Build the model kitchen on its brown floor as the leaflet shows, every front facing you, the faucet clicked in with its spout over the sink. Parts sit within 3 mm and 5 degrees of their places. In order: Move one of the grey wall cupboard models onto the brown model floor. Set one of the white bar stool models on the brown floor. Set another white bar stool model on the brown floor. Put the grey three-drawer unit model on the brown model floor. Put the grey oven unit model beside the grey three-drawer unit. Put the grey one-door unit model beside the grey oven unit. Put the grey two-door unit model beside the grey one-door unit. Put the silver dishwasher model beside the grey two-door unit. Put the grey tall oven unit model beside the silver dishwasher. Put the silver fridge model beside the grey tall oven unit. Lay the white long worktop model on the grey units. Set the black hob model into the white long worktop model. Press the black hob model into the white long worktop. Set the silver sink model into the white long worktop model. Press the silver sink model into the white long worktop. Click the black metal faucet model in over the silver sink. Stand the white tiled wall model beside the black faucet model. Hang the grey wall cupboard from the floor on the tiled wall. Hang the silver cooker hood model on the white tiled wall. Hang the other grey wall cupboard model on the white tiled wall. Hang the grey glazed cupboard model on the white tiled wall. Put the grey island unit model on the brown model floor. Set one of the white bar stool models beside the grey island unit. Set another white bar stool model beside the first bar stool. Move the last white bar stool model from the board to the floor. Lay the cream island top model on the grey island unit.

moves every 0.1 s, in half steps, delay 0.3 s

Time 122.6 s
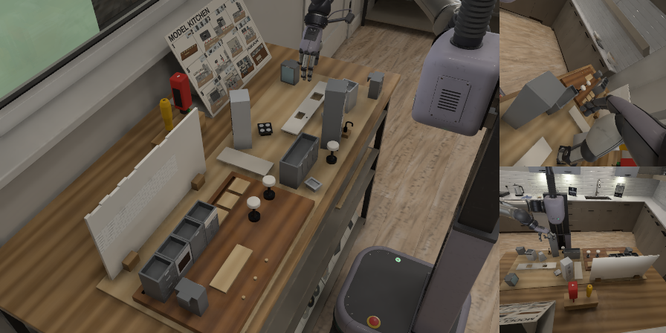C543 R538687545498600501466500406068t512499604i520580605m505580605r492534555e611645597

R561552556500426497500e508530506
R562574558500426497500e505538506
R561588559502426496500e508542506
R559592557502426496500
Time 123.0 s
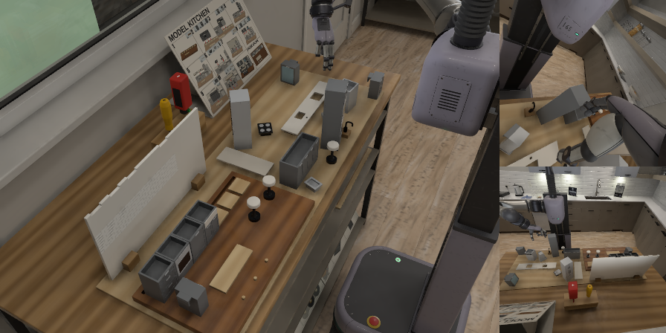C543 R548686555498600500510500400068t512499604i520580605m505580605r492534555e614647598

R557590554502430496500
R553582547502436499500
R542564537502448499500
R530546527500462500500
